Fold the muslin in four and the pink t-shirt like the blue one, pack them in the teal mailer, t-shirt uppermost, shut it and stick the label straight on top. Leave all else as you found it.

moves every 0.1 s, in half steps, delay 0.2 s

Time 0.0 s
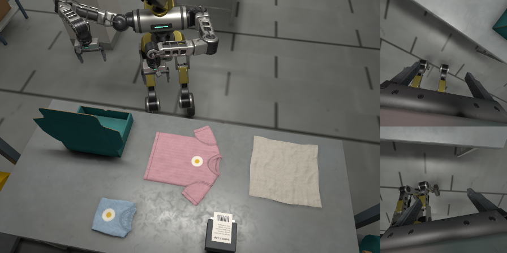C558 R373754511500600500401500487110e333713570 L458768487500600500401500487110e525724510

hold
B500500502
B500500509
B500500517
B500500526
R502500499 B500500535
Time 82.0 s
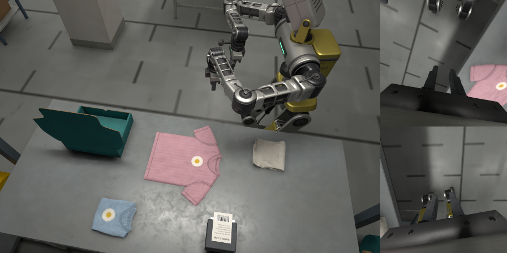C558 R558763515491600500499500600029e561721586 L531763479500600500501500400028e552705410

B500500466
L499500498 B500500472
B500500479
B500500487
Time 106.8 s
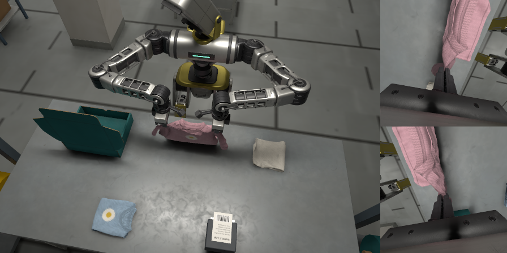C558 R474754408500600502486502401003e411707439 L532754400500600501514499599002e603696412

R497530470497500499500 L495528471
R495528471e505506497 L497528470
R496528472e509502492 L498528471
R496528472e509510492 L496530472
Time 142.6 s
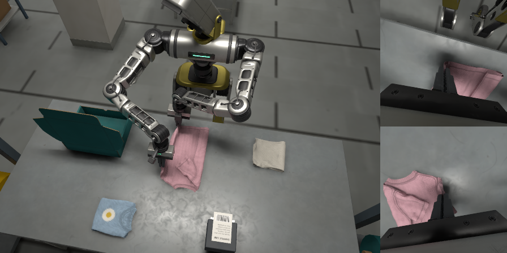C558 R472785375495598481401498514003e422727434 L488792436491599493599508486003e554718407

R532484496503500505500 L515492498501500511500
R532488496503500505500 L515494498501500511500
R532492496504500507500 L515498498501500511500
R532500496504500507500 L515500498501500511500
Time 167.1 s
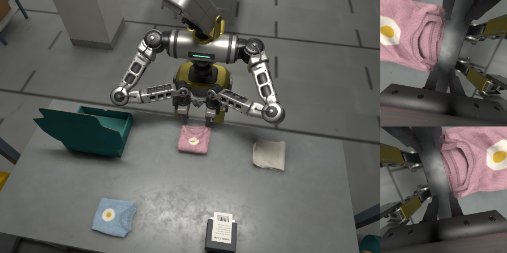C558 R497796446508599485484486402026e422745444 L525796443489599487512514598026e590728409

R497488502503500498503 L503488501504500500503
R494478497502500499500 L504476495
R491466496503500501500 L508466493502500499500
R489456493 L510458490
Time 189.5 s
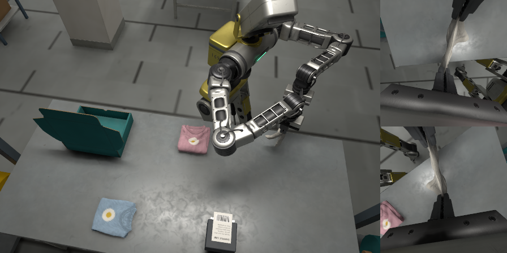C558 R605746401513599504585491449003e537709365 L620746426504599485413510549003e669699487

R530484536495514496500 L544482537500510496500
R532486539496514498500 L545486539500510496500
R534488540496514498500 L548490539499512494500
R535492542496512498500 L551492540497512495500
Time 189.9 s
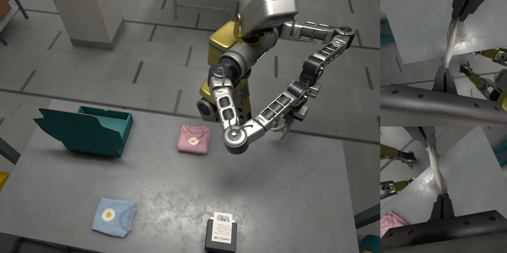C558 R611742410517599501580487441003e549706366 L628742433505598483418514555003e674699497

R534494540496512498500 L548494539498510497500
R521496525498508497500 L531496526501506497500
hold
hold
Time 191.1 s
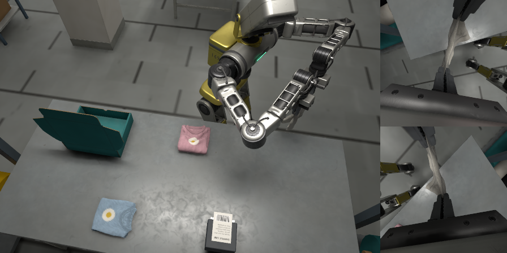C558 R619741419520598498574484435003e560705370 L638741442507598481423517562003e677700509

hold
hold
hold
hold
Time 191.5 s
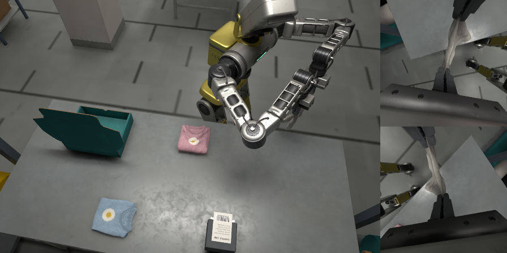C558 R619741419520598498574484435003e560705370 L638741442507598481423517562003e677700509

hold
hold
hold
hold
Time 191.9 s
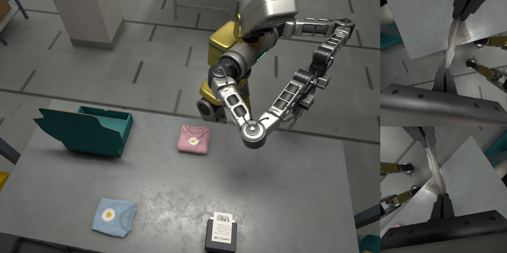C558 R619741419520598498574484435003e560705370 L638741442507598481423517562003e677700509

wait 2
B499500500
B490500500
R498500497 B476500500
B464500500
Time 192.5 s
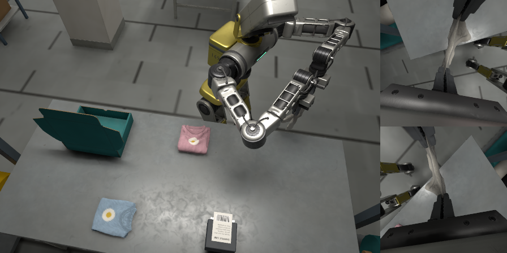C558 R619741419520598498574484435003e559705370 L638741442506598481423517562003e676700510

B463500500
B472500499
B488500501
L506502499 B497500509
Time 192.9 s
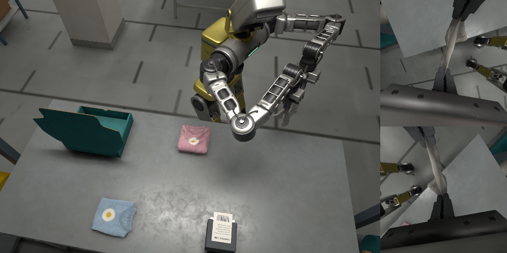C558 R607740429520598498574483435003e548705380 L627740451507598481423518562003e665700519

B499500522
B495500536
R498498501 L501498506 B492500549
B489499560
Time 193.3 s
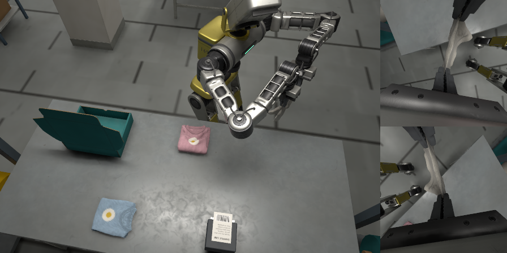C558 R609741432520598499577484438003e554705381 L627741456507598481421517558003e663700527

B488499567
L502498503 B487499572
B487499573
B488499572
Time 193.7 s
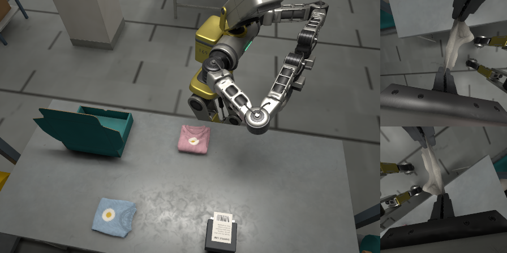C558 R616741448520598502587484453003e573705388 L630741474511598483411517543003e651700552

L502500503 B489500567
B490500560
B491500549
B493499537
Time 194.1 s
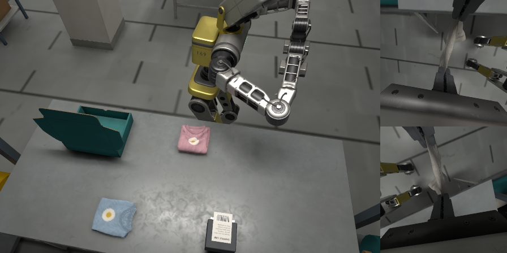C558 R621741465519598506594484470003e587705396 L630741493514598485405517526003e638700571

L502500499 B496499522
R500500493 B498500509
B495500501
L501498502 B488500499
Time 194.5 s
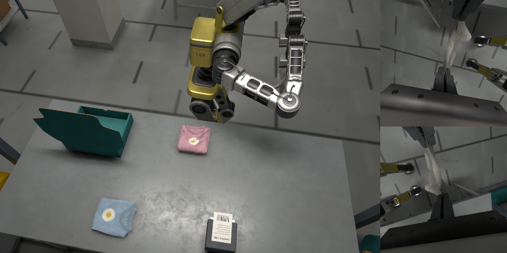C558 R622741476518598508597484482003e597705403 L627741505516598487403517514003e626700583

B479500499
B470500500
B462500500
B455500500
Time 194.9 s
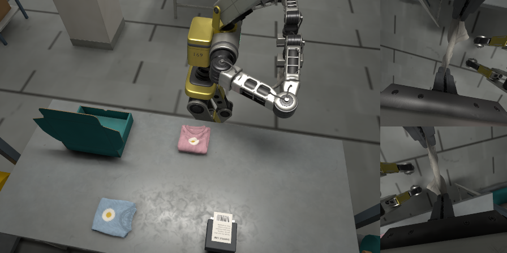C558 R616741476518598508597484482003e588705404 L621741505515598487402517514003e618700583

B449500500
B444500500
B439500500
B435500499
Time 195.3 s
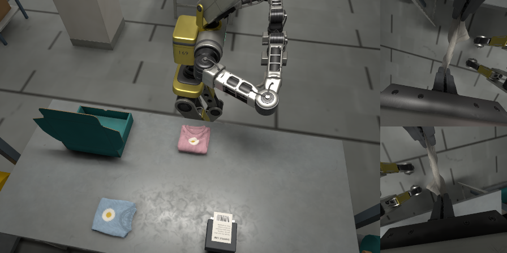C558 R599741479518598508597484482003e573705407 L604741508515598487402517514003e603700586

B432500499
B430500500
B429500500
B430500500
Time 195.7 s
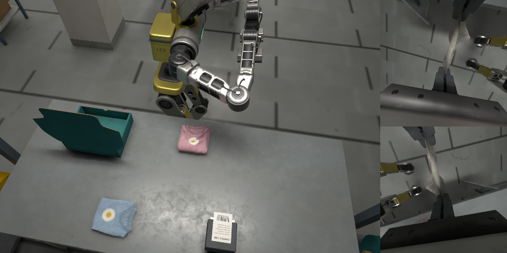C558 R568741484518598508597484482003e538705412 L573741513515598487403517514003e569700592

B431501499
B433500499
B437500500
B441500500
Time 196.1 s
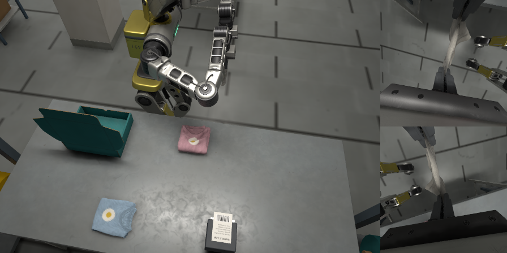C558 R538741490518598508597484481003e508705418 L543741519515598487403517515003e539700597

B446500500
L502500503 B452500500
B459500500
B466500499
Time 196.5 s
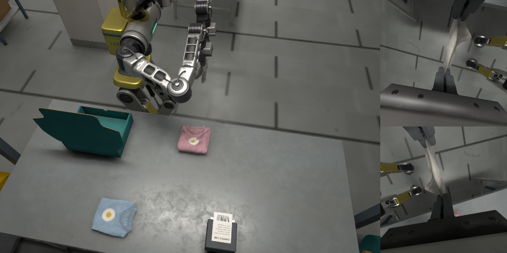C558 R515741493518598508597484481003e490705421 L521741523515598487403517515003e520700600

B474500500
B482500500
B491500500
B497500498
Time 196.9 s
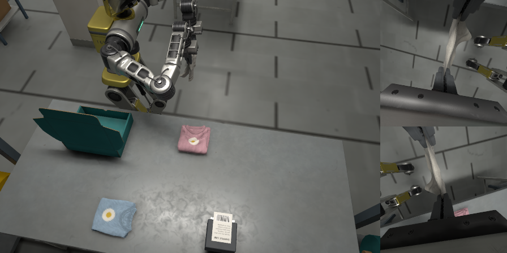C558 R499741496518598508597483481003e473705424 L505741525516598487403517515003e504700603

B500500494
B500500488
B500500480
B500500473
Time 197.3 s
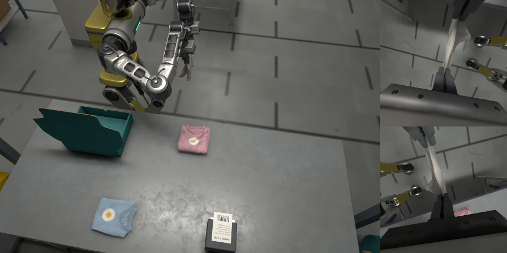C558 R498741495518598508597484480003e470705423 L504741524515598487403517516003e504700602

B500500467
R500500496 L501500502 B500500461
R499500494 B500500455
R499500494498502501500 B500500449
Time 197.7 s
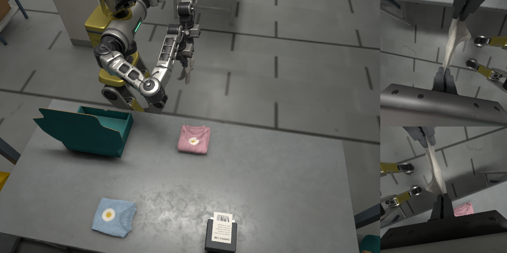C558 R495741489519598507595484473003e464705419 L503741518514598486404517523003e509700595

B500500444
L501498502 B500500439
B500500435
B500500430
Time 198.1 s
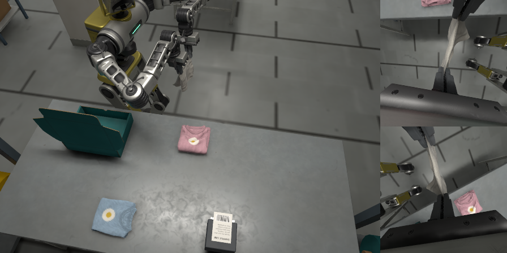C558 R488741475519598503589484457003e441705411 L500741502511598483409517539003e521700574

B500500426
L503500501 B500500423
B500500421
B500500419
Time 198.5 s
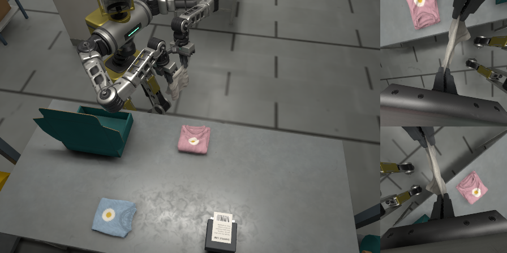C558 R477741462519598499579484441003e422705407 L494741486508598482418517555003e527700556

L501500502499502498500 B500500417
B500500416
B500500415
B500500415
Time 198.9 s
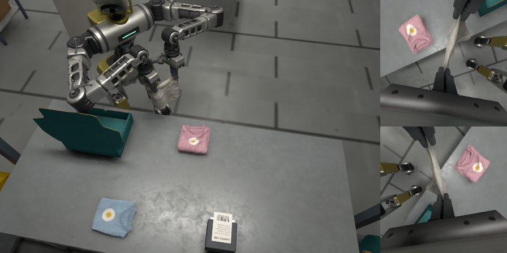C558 R459741448519598495563484424003e393705408 L482741467504598480434518573003e531700527

B500500415
B500500417
B500500419
B500500421
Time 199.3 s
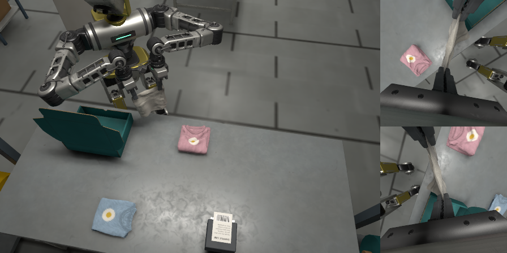C558 R437741438517598490541484410003e363705417 L464741450498598479455518588003e527700496

B500500423
L503498501 B500500426
B500500430
B500500435
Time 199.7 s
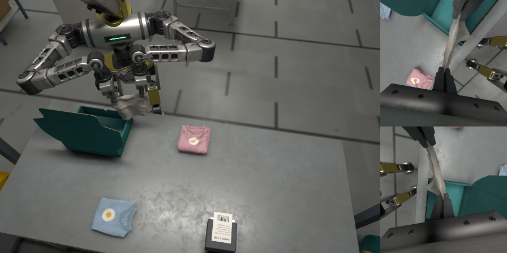C558 R412741434513598486516484403003e333705435 L442741439493598480480518596003e513700464

B500500439
B500500444
B500500449
L504500500 B500500455
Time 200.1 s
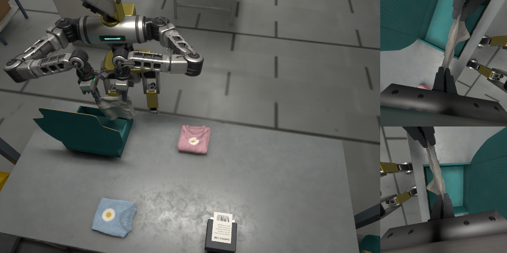C558 R395741436510598484496484401003e318705452 L424741435489598482499518598003e499700446

B500500461
B500500467
B500500474
L504498500 B500500480
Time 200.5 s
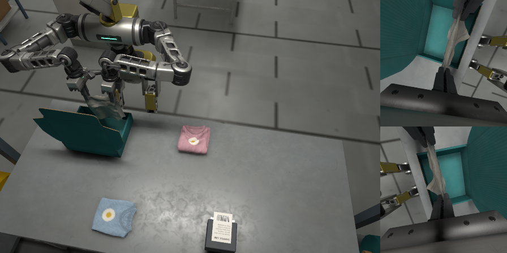C558 R383741439508598482484484403003e309705464 L412741434487598484512518598003e489700436

B500500487
R499500498 B500500494
L504500500501498497500
hold
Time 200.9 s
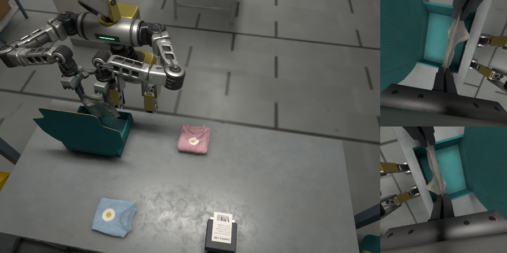C558 R378741440507598482478484404003e307705468 L407741434486598484518518597003e485700433

L502500499500500500500
hold
hold
R500500500500500500500 L500500500
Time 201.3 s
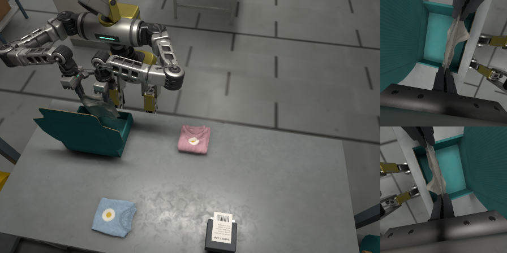C558 R378741440507598482478484404003e307705468 L407741434486598485517517597003e485700433

hold
hold
hold
R490506494 L494506497
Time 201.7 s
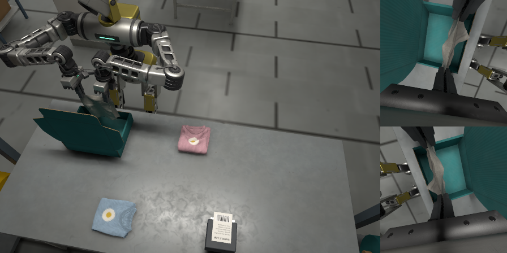C558 R379741440508598482479484404003e307705468 L407741434487598485517518597003e485700433

R481514490498498501500 L485514495500498500500
R478518490498496501500 L483518494500496500500
R482520492 L485520495
R487520494501496502500 L489520497500498500500
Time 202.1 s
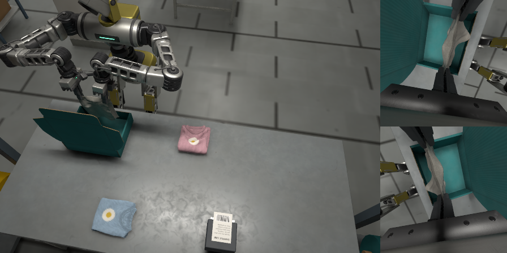C558 R376743439508598481480483404003e305706469 L405743433487598485516517597003e484700432

R489522497 L495522499500498500500
R492524498498498501500 L497524499500498500500
R496526500 L498526501
R497528502 L499528503
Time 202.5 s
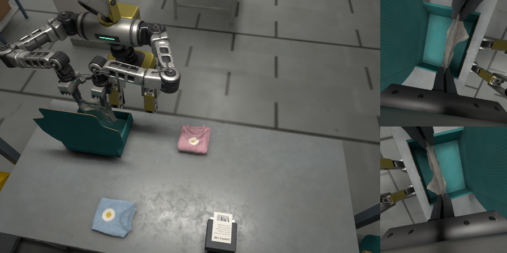C558 R374748437508598481482483403003e303709471 L403748433486598484514517597003e481703431

R497530502 L499530503
R498530504 L502530503
R499530505 L503530505
R500528512503500501500 L503528510502500499500
